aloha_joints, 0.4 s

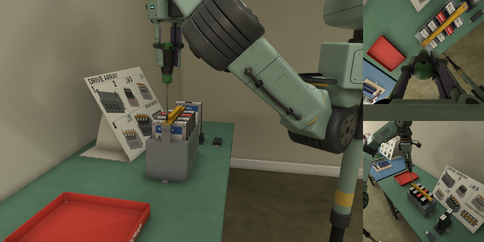R joints -51 119 53 98 52 115 -24, 593 -61 335, 1 -3 -100, -68 -74 1, 31. Torso joints 607. Base. Camera 406 682 385, 19 -95 -27, -98 -20 1
[-0.895, 2.080, 0.929, 1.710, 0.899, 2.008, -0.410, 0.26, 0.607, 0.000, 0.000, 0.000]

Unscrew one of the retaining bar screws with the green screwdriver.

[-0.883, 2.068, 0.921, 1.707, 0.915, 2.022, 0.588, 0.01, 0.607, 0.000, 0.000, 0.000]
